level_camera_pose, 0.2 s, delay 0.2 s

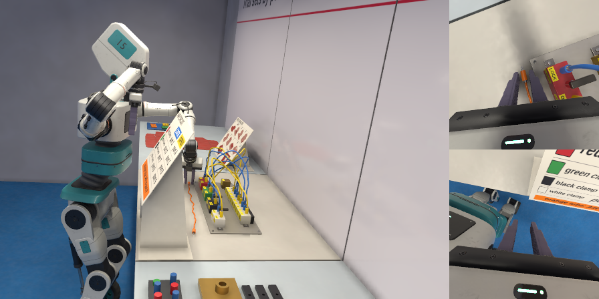R -349 395 1642, -5 100 -1, 23 0 -97, 32. L -109 729 2026, 1 88 47, 100 0 -2, 25. Base. Camera 752, 3 25 97, 99 -11 0
R413599660495600499523500403032 L473682757501588547600500498025 B500500500

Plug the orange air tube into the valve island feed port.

L473684757498588547600500506025
